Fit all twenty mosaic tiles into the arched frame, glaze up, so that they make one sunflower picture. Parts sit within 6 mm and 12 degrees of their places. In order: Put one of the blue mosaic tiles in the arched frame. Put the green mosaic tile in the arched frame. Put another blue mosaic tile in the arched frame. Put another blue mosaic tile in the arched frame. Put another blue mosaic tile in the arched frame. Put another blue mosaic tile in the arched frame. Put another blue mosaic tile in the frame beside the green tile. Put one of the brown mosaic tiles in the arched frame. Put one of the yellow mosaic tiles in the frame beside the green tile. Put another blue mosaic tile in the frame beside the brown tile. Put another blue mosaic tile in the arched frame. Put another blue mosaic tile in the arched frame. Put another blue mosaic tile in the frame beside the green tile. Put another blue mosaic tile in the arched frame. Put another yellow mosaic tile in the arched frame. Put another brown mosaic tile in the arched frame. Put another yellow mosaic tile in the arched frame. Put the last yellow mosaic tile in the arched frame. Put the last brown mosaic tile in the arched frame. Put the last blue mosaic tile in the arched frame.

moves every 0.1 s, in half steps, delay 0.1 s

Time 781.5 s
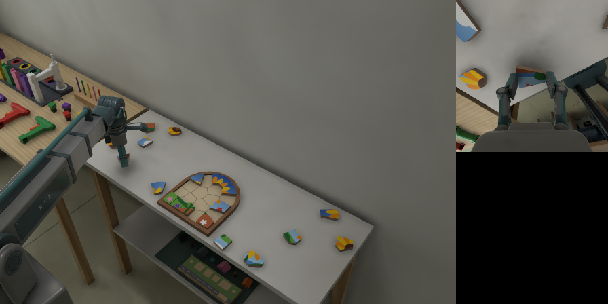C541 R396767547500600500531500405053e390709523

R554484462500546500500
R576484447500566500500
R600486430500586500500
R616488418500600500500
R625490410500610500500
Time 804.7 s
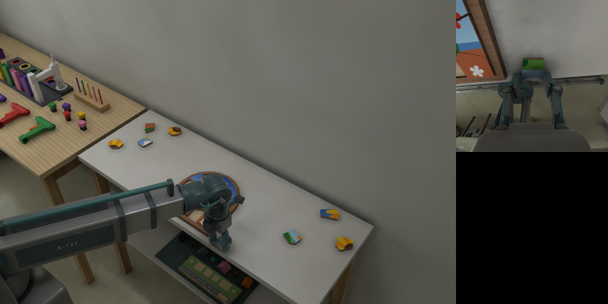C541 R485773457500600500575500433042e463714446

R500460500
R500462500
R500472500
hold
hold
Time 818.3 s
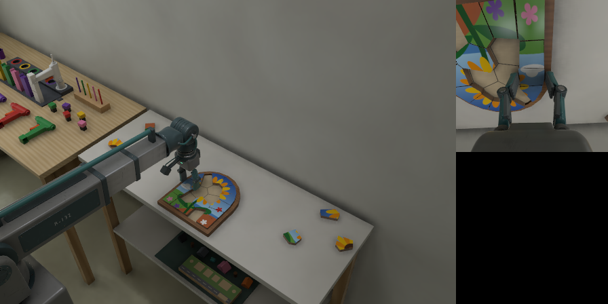C541 R459770519500600500425500566052e443712500

R470472523500502500509
R443474541500506500500
R417478560500508500504
R393480579500510500500
R376484592500512500503
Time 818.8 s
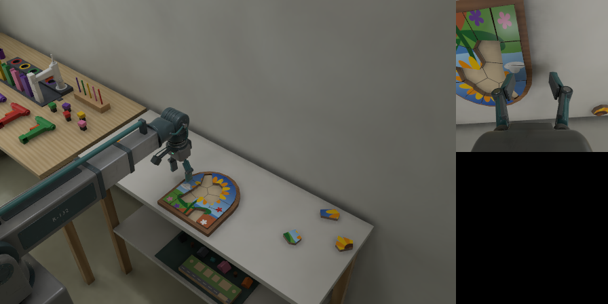C541 R449765526500600500427500568064e436707504

R366490600500516500500
R362496600500518500500
R360500601501520502500
R360500601501522502500
R359500604501522502500
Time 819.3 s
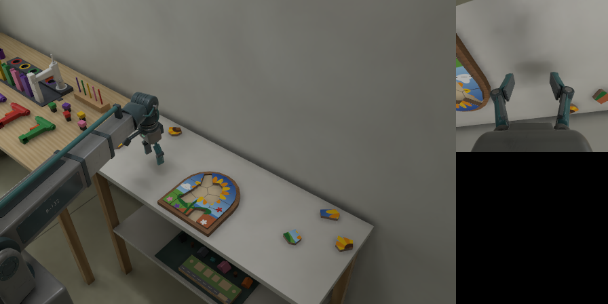C541 R423763547501600500436500577067e414705522

R359502604499520503500
R359504604499518503500
R364508599501516502500
R376512589500512500500
R396518575500510500500
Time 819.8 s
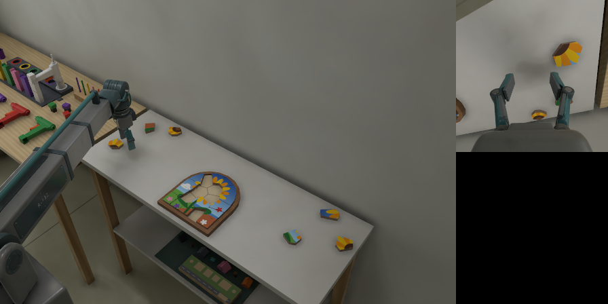C541 R395764568500600500447500585067e391706542

R424520556
R448522538501504502500
R473514521
R487508510501502502500
hold
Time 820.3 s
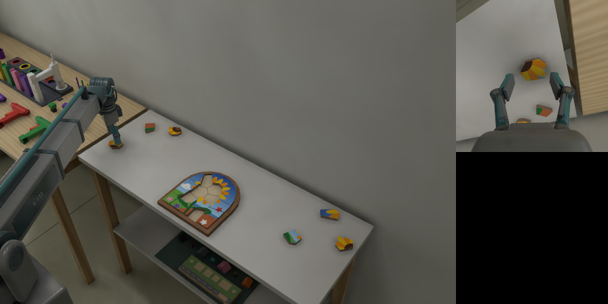C541 R382767578500600500450500586067e378709553

hold
hold
R500514500
R501528497
R501536497
R500534500
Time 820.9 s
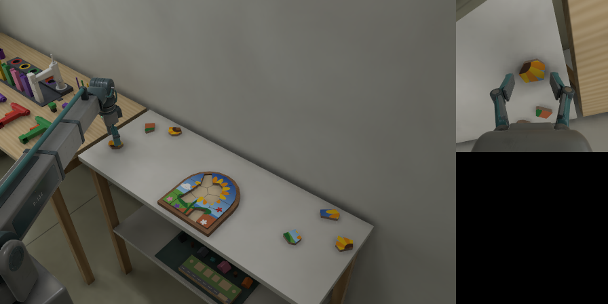C541 R381769578500600500450500587067e378711554

R500522500
hold
hold
hold
R500500500500500500483
hold
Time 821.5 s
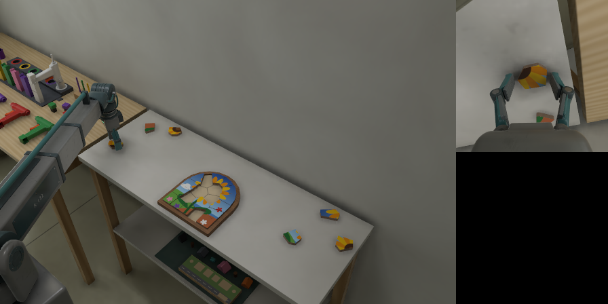C541 R382774578500600500450500587067e378715554

hold
hold
hold
hold
R500496500
R500488500
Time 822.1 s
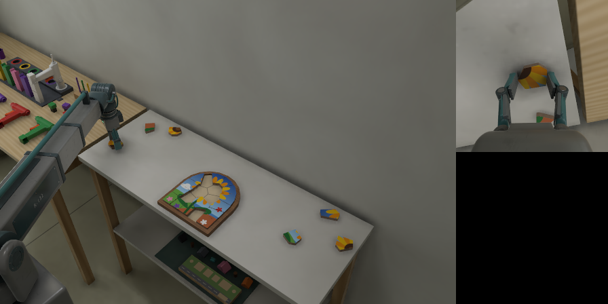C541 R382774578500600500450500587054e378715553

R500474500
R500460500
R500460500
R500472500
hold
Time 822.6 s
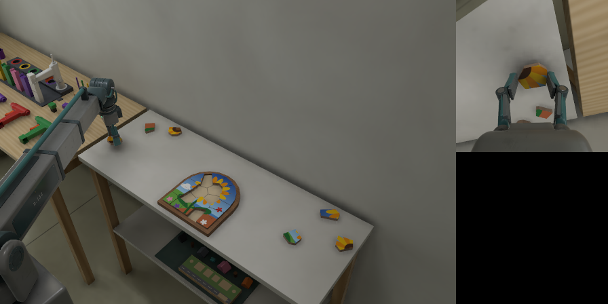C541 R382768578500600500450500587054e378710553

hold
hold
R513494490500494500500
R530488477500484500500
R558484458500472500500
R580484440500460500500
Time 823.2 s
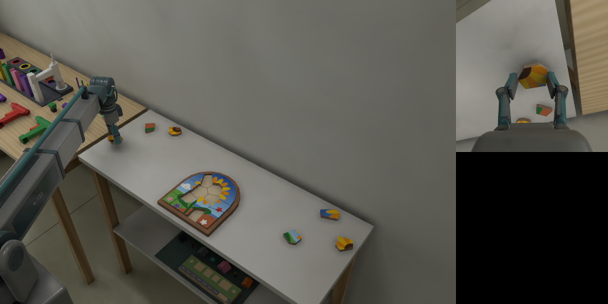C541 R383766577500600500448500585054e379708552

R605484422500444500500
R621486410500432500500
R633490403500424500500
R635496399499420498500
R635500399499418498500
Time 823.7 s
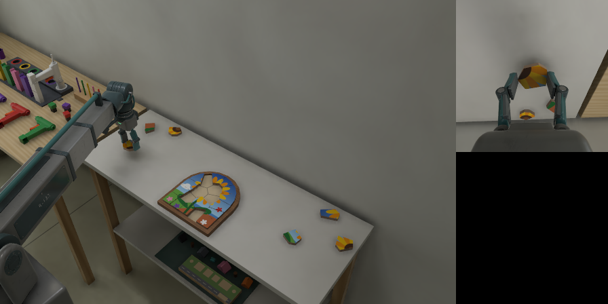C541 R403763561499600500420499559054e397706537

R635500399501418497500
R638500400499418498500
R638500400499418498500
R636500401499418498500
R635500399500418500500
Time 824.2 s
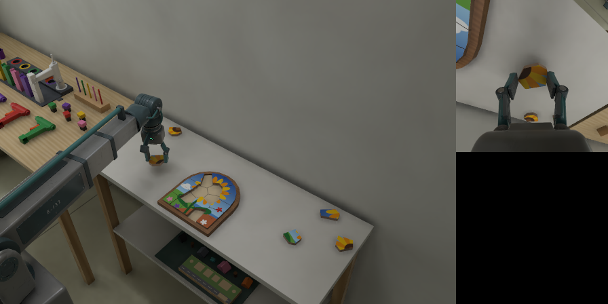C541 R431763540500600500400500506054e420705518

R635504399500422500500
R634508400500426500500
R621512410499434498500
R602514424499446498500
R575516445499460498500
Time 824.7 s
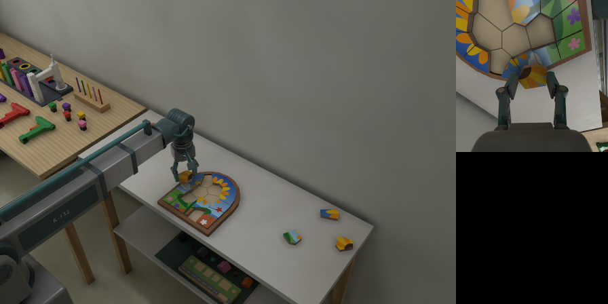C541 R458764520499600500411499455054e442706500

R551518464499474498500
R528512481
hold
R503502498500498500500
hold
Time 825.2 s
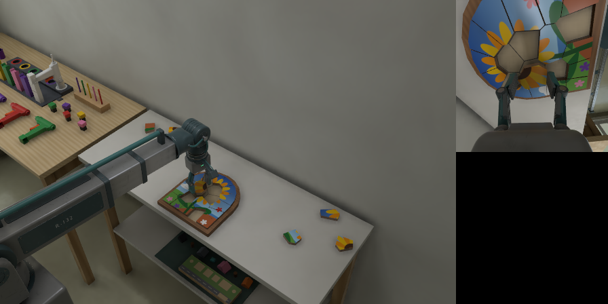C541 R468767512500600500421500439054e451709494

hold
R500500500
hold
R499504498500498500500
R499508498
R500514500
R500516500
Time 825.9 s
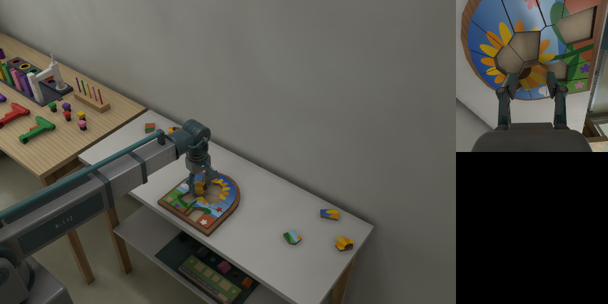C541 R468768512500600500422500438054e451709494

R500518500
R500516500
hold
R500504500500500500510
R500502500500500500505
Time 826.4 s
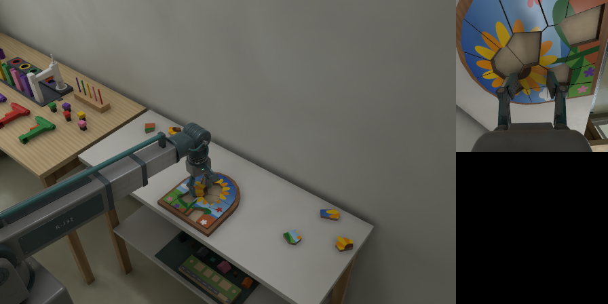C541 R468771512500600500422500437054e451712494

hold
hold
hold
hold
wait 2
R500488500
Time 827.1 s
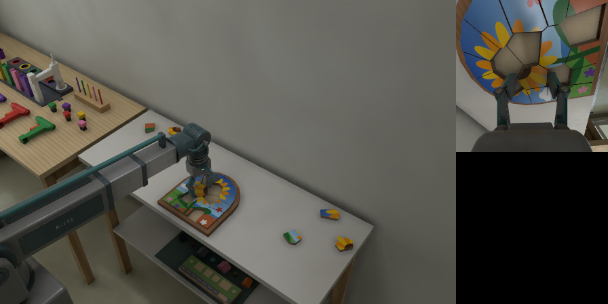C541 R468771512500600500422500437059e451712494

R499476503
R495468515
R487470533500502500503
R476474561500506500500
R467476588500510500500
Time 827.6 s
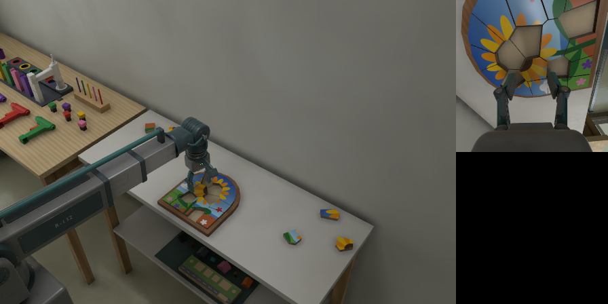C541 R467767515500600500422500438060e451709496

R457480615500512500500
R448484634500514500500
R444490646500516500500
R442496652503520501500
R442498652503522501500
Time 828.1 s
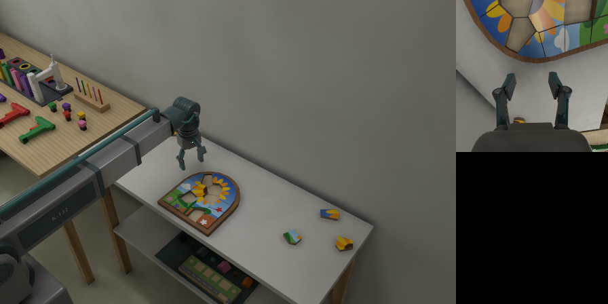C541 R458763539500600499416500445062e445706517

R442500652503522501500
R441500653500522500500
R441502653500520500500
R441504653500518500500
R443508649500516500500
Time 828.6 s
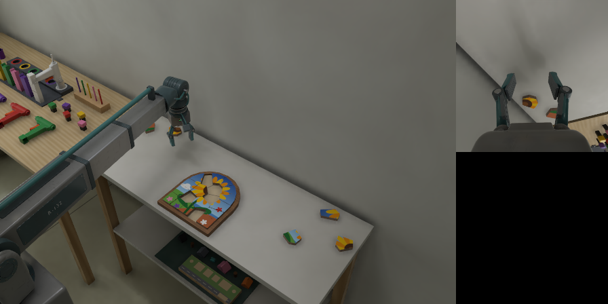C541 R447763571500600500409500459062e436705546

R449512632501514502500
R456516613501512502500
R467520581
R479520555
R488516531500502500500
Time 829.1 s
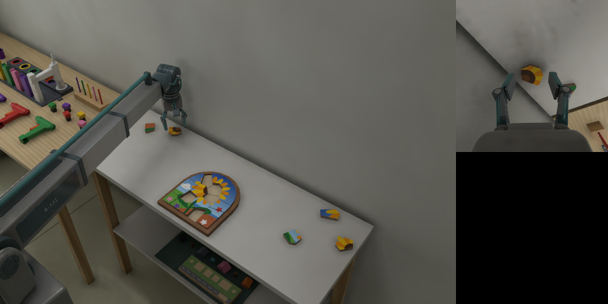C541 R438766595500600500406500467062e429708571

hold
hold
hold
hold
R501512497
R501524497
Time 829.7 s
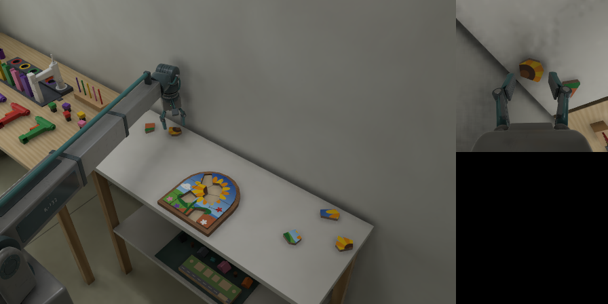C541 R437768597500600500405500468063e428710575

R499532498
R500530500
R500522500
hold
hold
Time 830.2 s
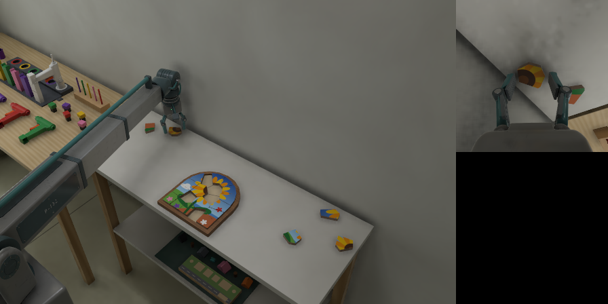C541 R437773597500600500405500468063e428714574

hold
R500500500502500499484
hold
hold
hold
hold
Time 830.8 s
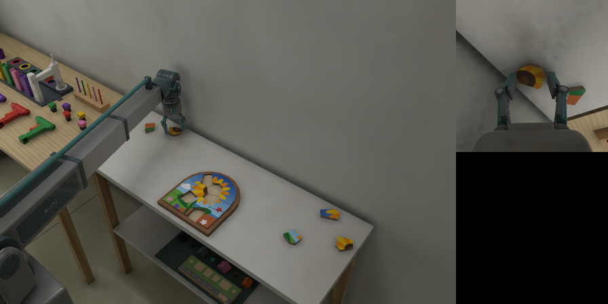C541 R437773597500600500405500468052e428714574

hold
R500496500
R500488500
R500474500
R500460500
R500460500
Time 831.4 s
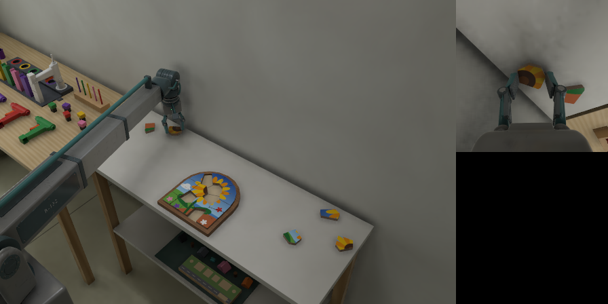C541 R437772597500600500405500468051e428713574

R500472500
hold
hold
hold
R504496491500512500500
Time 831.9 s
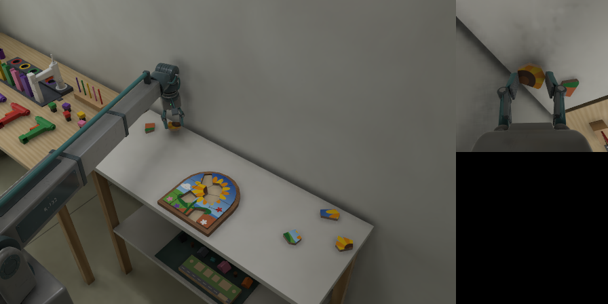C541 R437766597500600500405500468051e428708574

R511490479500526500500
R521486461500548500500
R530486445500568500500
R539488425498588501500
R548488410498604501500
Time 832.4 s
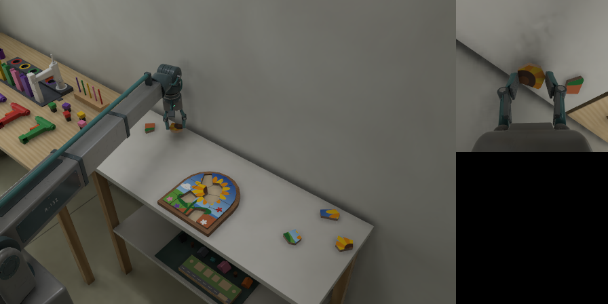C541 R441764591500600500400500495051e430707569

R555490399500614500500
R558492395500618500500
R557496393500618500500
R557498393500618500500
R557498393500618500500
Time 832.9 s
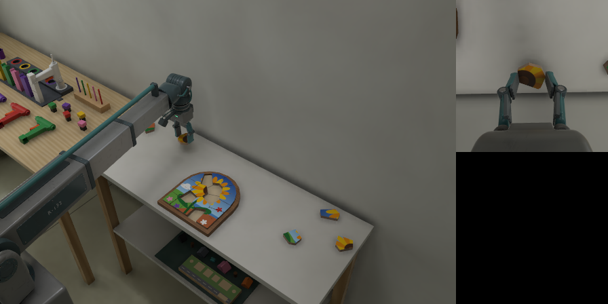C541 R451763570500600500426500568051e439705550

R557500393500620500500
R557500393500620500500
R557500393500620500500
R559500392497618499500
R557500393498618501500
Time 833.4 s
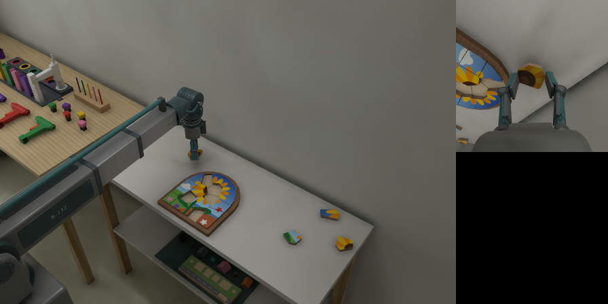C541 R463763548500600501501499600051e447705529

R557502393498618501500
R558504395500620500500
R556506396499620498500
R553510402499618498500
R546512414499604498500
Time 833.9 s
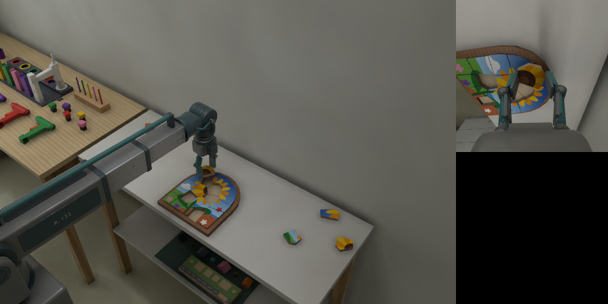C541 R474763526500600500575500566051e456706510

R536514429500588500500
R527514448500564500500
R517514466500544500500
R510510482500524500500
hold
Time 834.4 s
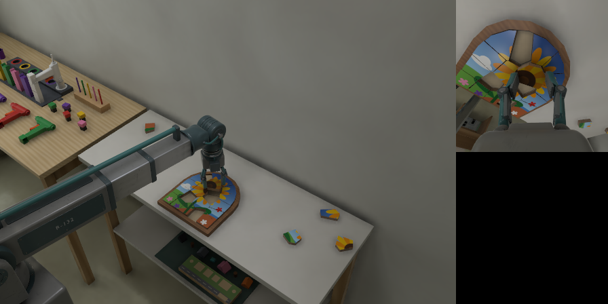C541 R480766514500600500598500520051e462708497

hold
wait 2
R501502502498502501500
R501504502
R501508502
R500512500
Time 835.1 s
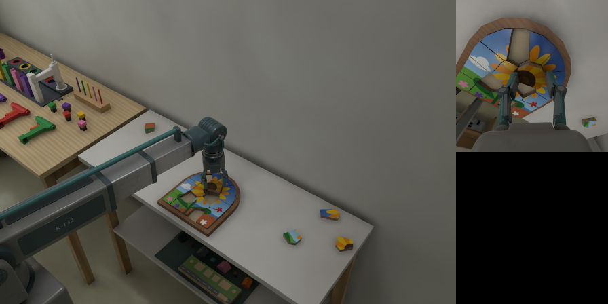C541 R481767514500600500599500516051e463709497

R499514498
R500514500
R500510500
R500506500500500500510
R500502500500500500505
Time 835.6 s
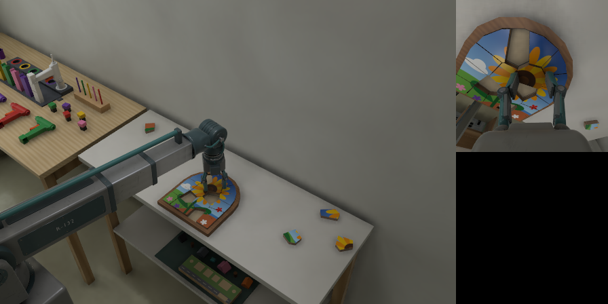C541 R481770514499600500599501516051e463711497

hold
hold
hold
hold
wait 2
R500488500
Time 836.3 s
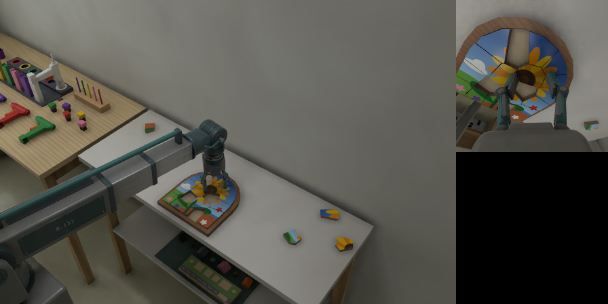C541 R481770514499600500599501516056e463711497

R502478499500500500503
R514474492500498500500
R529478482499494498504
R556482469499488498500
R579484457500482500500
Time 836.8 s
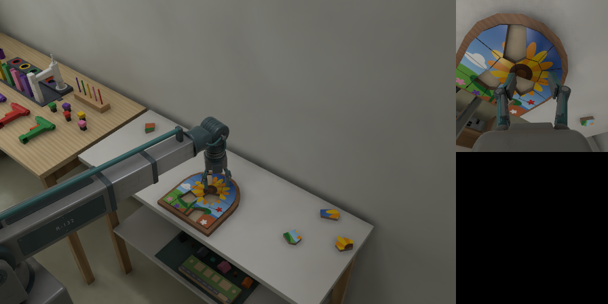C541 R483766512500600499598500518060e464708496

R606484443500476500500
R625486432500472500503
R635490425500466500500
R638494423500462500500
R640498422500458500500
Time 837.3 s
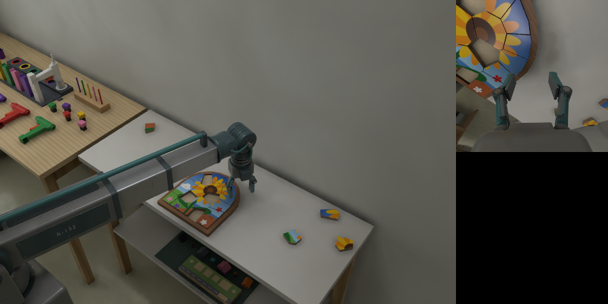C541 R505763499500600500593500536063e482706487

R640500422500456500500
R640500422500456500500
R640500422501456497500
R640500422501456497500
R639500421499456498500
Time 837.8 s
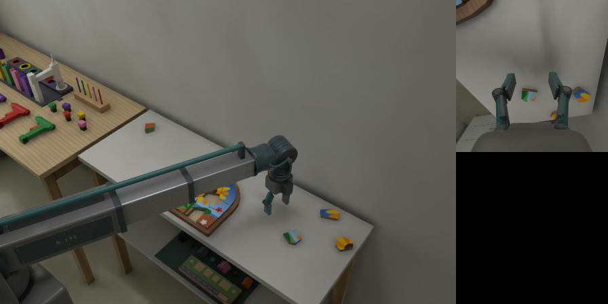C541 R534763483500600500578500562063e509705473

R640502422500458500500
R640502422500458500500
R640506422500462500500
R635510423499466498500
R622514431499472498500
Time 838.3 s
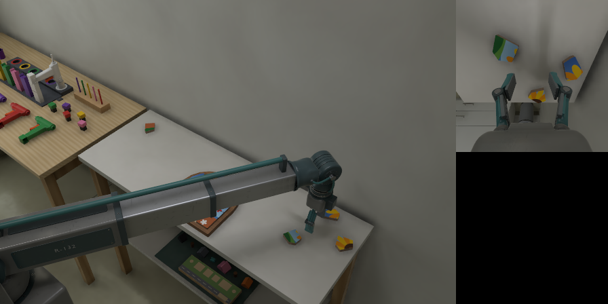C541 R562764467500600500557500582063e536706460

R601516443499478498500
R573518458500484500500
R549518473500488500500
R527514483
hold
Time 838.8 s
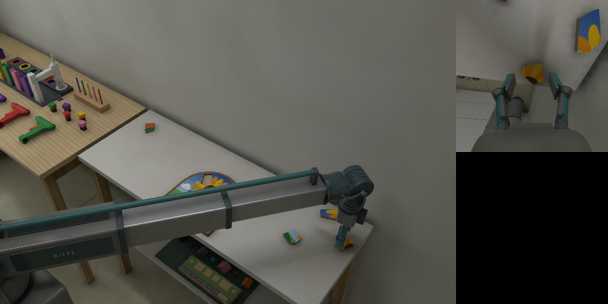C541 R579767456500600500545500589063e555709450

hold
hold
R501512502
R501524502
R501532502
R501530502
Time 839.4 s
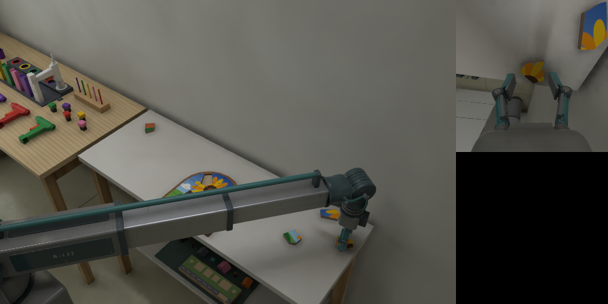C541 R580769456500600500544500590063e556711449

R500522500
hold
hold
hold
R500500500500500500484
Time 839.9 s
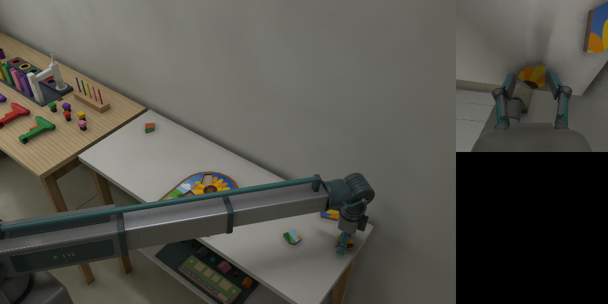C541 R580773456500600500545500590063e556715449

hold
hold
hold
hold
hold
R500496500
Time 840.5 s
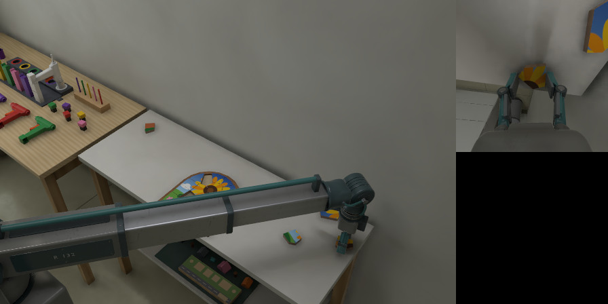C541 R580773456500600500545500590051e556715449

R500486500
R500474500
R498460501
R500460500
hold
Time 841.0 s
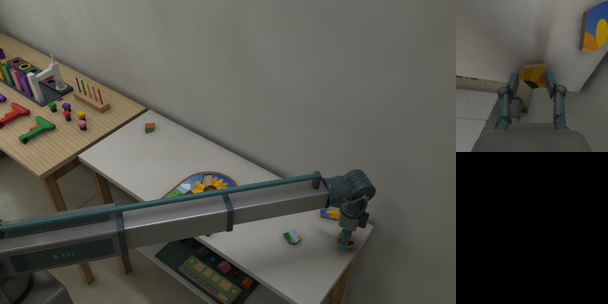C541 R580769456500600500545500590051e556712449

R500486500
hold
hold
R484494508500488500500
R465490516500474500500
R434484530500452500500
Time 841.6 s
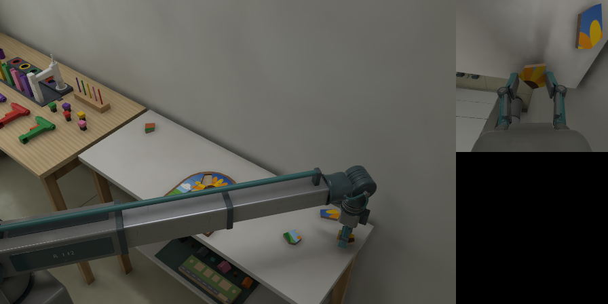C541 R580766456500600500544500590051e556708450

R406484541500432500500
R378484553500412500500
R358488563500396500500
R346492570500388500500
R341496570500382500500
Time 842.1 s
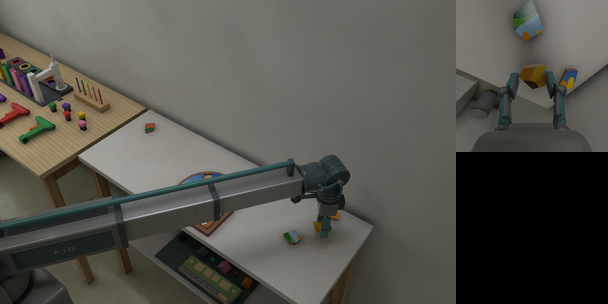C541 R561763465500600500497500600051e537706457

R341498570500382500500
R341498570501380502500
R340500571501382502500
R340500571501380502500
R340500571500382500500
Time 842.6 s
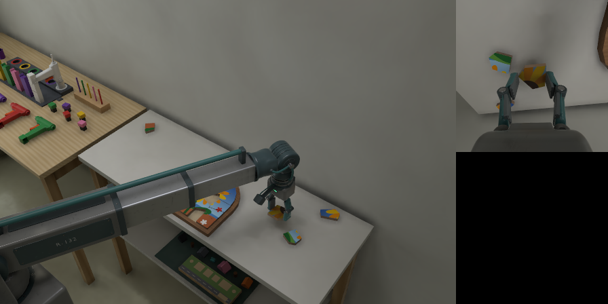C541 R529763480500600500424500565051e506705469

R341500570500380500500
R341504570500382500500
R345508568500384500500
R360512562501394502500
R381514554501410502500
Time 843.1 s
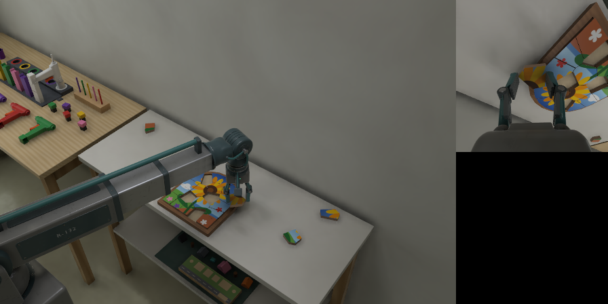C541 R497763495501600500401501487051e476706481

R413516538501434502500
R441518526500456500500
R469512514500476500500
hold
R497502502
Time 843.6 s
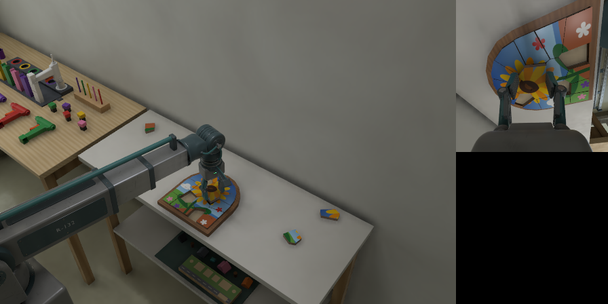C541 R479767503500600500417500444051e460708487

hold
hold
R500502500
R501504497498502501500
R499508498
R500512500
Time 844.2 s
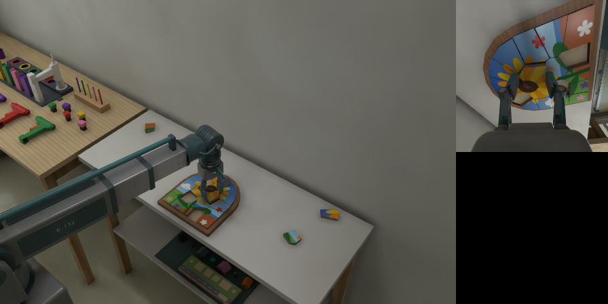C541 R479767504500600500418500443051e460709487

R500514500
R500514500
R500510500
R500506500502500499510
R500502500500500500505
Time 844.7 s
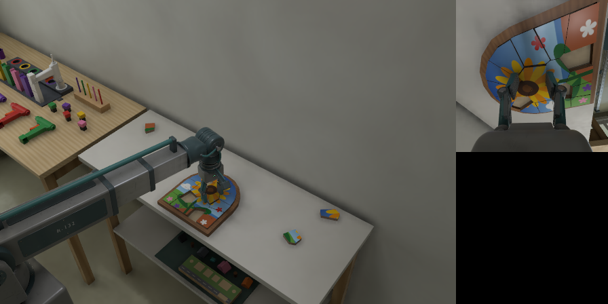C541 R479770504500600500417499444051e460711487

hold
R500500500500500500500
hold
hold
hold
R500488500
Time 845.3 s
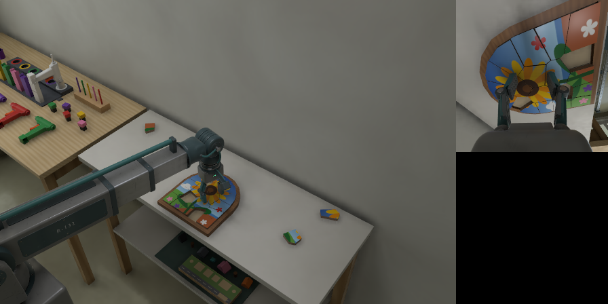C541 R479770504500600500417500444056e460711487

R503478498500500500505
R517472497500504500500
R538476493500510500510
R571480490500520500500
R601482485500528500506
